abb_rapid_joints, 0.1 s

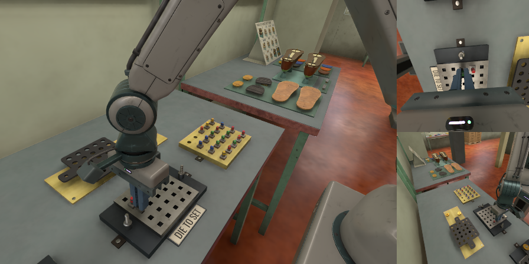R joints -4 35 23 118 -25 31 -50, 464 173 61, 0 0 -100, 100 9 0, 6. Torso joints 545. Base. Camera 208 360 448, 48 -69 -55, -78 -62 9
MoveAbsJ [-4.2,35.1,22.9,118.5,-25.4,30.9,-50.0], vmax, fine, tool0;
g_MoveTo 5.9;
Set_torso [544.9];
Set_base [0.0,0.0,0.0];

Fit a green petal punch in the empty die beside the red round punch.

MoveAbsJ [-4.8,35.8,22.3,118.6,-25.8,30.1,-49.5], vmax, fine, tool0;
g_MoveTo 0.0;
Set_base [-0.1,0.0,0.0];
